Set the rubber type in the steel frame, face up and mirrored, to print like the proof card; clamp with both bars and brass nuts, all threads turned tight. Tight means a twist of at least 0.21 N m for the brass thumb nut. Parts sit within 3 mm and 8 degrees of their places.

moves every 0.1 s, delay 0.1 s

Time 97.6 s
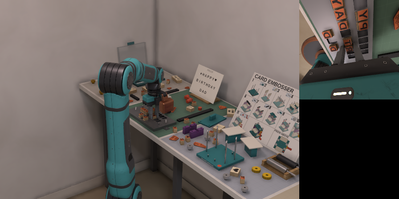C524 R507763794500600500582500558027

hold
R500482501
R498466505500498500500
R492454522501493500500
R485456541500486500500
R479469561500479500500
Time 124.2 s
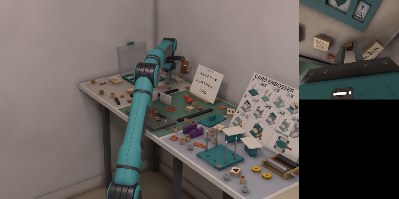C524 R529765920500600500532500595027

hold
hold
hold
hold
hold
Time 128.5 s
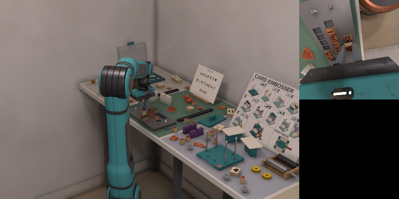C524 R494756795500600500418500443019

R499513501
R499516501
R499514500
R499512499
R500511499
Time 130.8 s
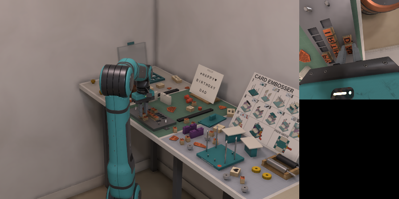C524 R493761795500600500418500443019

R500504497
R500504499
R499505500
R499507500
R500508499
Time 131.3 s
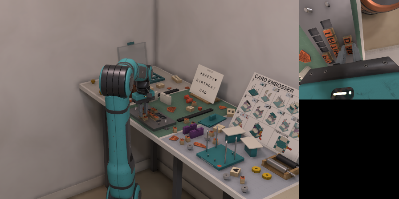C524 R493761795500600501418500443019

R500509499
hold
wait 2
R499507499
R500504499
R501504498
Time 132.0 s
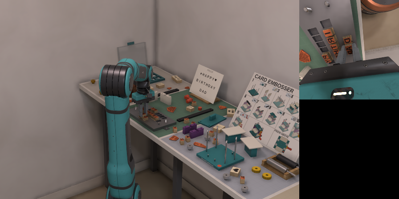C524 R493761795500600501418500443019

R502504497
hold
R502504499
R501504501
R499504503
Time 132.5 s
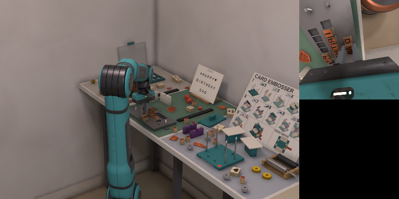C524 R494761795499600501418500442019

R498504503
R497504503
R497504501
R497504499
R498504496
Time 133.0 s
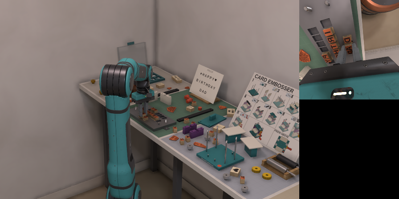C524 R493761795500600500418500443019

R500504495
R500504496
R501504499
R500505500
R500507500
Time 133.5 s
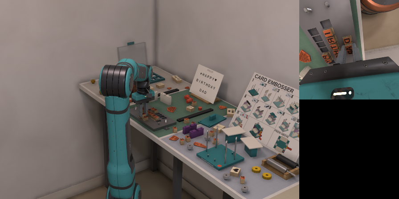C524 R493761795500600501418500443019

R500508500
R500509500
hold
R500509499
hold
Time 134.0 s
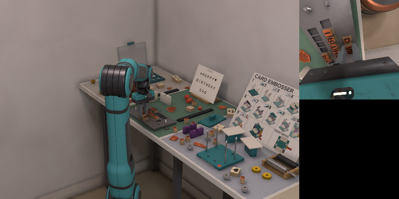C524 R493761795499600501418500443019

hold
hold
hold
R500492500
R498475502
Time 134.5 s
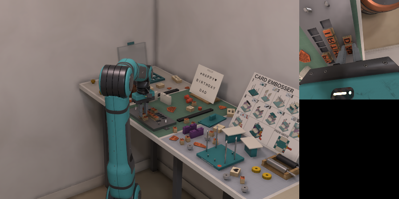C524 R493761795499600501418500443019

R488457513
R477450523
R469474533
R467506537
R474528528
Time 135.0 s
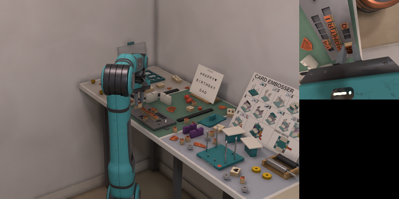C524 R487749802500600500418500443019

R484534516
R493527505
R498520501
R500513500
R500512499
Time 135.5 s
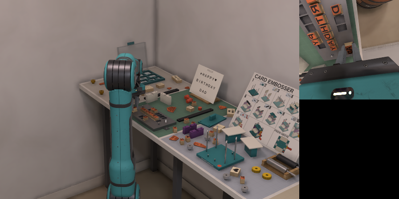C524 R481758809500600501418500443019

hold
hold
hold
R500512499499500499510
R500512499499500499508
hold
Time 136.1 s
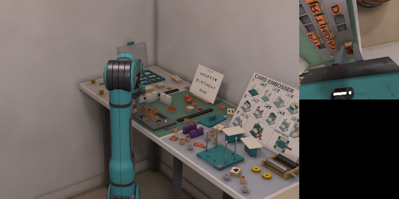C524 R481760808500600501418500443029

hold
hold
hold
hold
R501496498
R501493498
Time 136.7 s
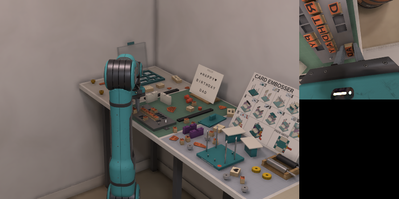C524 R481762809500600500418500443027

hold
hold
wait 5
R500500499
R499501500500501500500
hold
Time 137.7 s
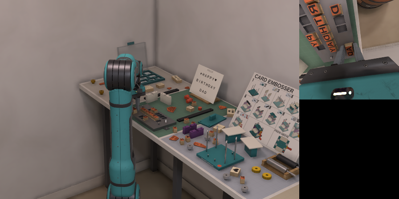C524 R482761808500600500418500443027

hold
hold
hold
R500499499500500500473
hold
hold
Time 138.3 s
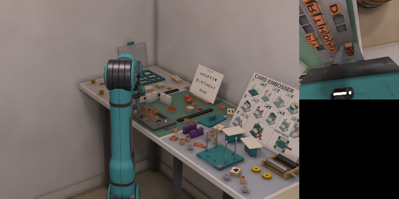C524 R481761809500600500418500443020

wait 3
R501483499
R503467496
R512454486
R522454473500499500500
R531476463
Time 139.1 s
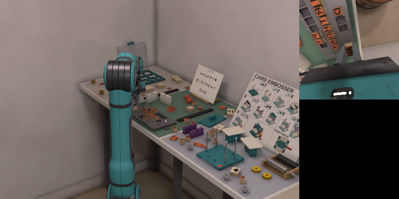C524 R482753808500600500418500443019

R533503460
R526524469
R515529481
R506521491
R502511496
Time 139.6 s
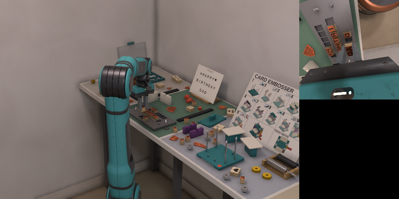C524 R493753795500600500418500443019

hold
hold
hold
hold
R499506500
R499513500
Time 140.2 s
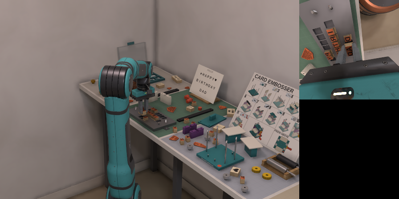C524 R494756794500600500418500443019

R499516500
R500514500
R500511499
R500510499
hold
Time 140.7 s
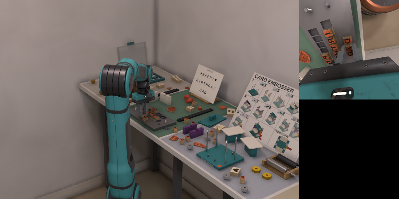C524 R494761795500600500418500443020

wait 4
R500503499
R500502499
R500501498
R501501497
R501501498
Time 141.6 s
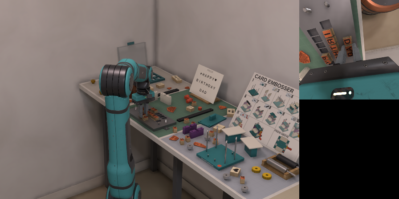C524 R494762795500600500418500443020

R501501499
R500501500
R499501502
hold
R498501501
